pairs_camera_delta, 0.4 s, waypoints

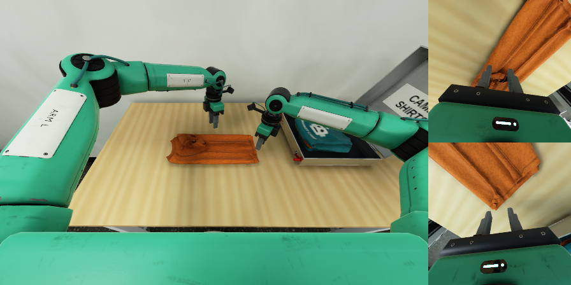R 203 8 626, -6 71 70, 59 -54 60, 37. L -4 -94 692, -2 75 66, 42 61 -67, 36. Base. Head 0 50. Camera 580, 0 -64 -77

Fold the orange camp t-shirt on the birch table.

R: position x=-3 y=+18 z=-2 rotation rx=+5.5 ry=+15.4 rz=+19.4 | L: position x=+91 y=+3 z=+0 rotation rx=+5.8 ry=-20.9 rz=-17.0 | base forward=+0 left=+0 turn_left=+0.0
